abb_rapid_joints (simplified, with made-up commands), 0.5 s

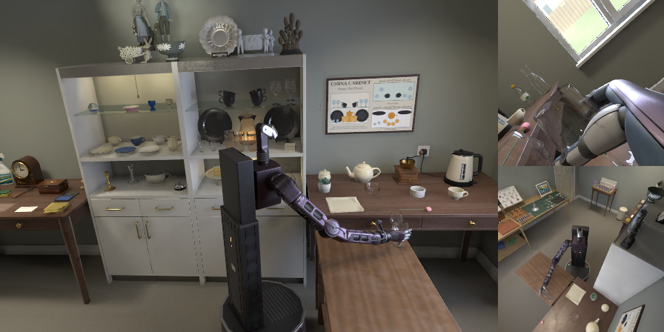R joints 32 30 -17 43 21 12 101, 674 -380 782, 87 47 -11, 48 -88 0, 66, tips 12 -1 106, 17 84 106, 4 71 105, -11 72 102, -24 71 92. Torso joints 592. Base. Camera -724 -1503 1790, 39 85 -35, 90 -44 -6
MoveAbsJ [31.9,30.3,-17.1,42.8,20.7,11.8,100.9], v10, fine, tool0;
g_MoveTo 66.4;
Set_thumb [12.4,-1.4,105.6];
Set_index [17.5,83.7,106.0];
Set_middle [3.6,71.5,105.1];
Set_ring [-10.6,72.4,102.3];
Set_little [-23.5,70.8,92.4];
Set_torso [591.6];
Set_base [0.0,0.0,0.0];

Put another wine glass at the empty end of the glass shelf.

MoveAbsJ [27.5,32.8,-9.2,61.7,21.3,-3.8,98.2], v200, fine, tool0;
g_MoveTo 42.9;
Set_thumb [13.4,31.6,104.6];
Set_index [17.5,66.7,108.0];
Set_middle [4.2,56.2,102.3];
Set_ring [-10.6,73.2,102.2];
Set_little [-23.2,75.2,91.7];
Set_base [-0.1,-0.1,0.0];
